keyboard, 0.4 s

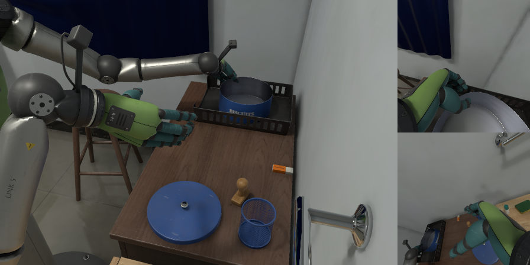R -62 347 508, 34 42 84, 86 22 -46, 96, tips 15 -12 123, 21 106 124, 4 106 125, -13 107 122, -28 104 102. L 148 641 1138, 66 73 18, 26 0 -97, 23, tips 15 -29 124, 21 -66 125, 4 -68 125, -12 -65 122, -27 -67 109. Camera 1548, 1 63 78, 100 -1 0

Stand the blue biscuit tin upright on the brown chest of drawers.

L> d7 f15 w1 x8 thumb -1 3 1 index 0 -1 2 middle 0 2 1 little 0 1 0
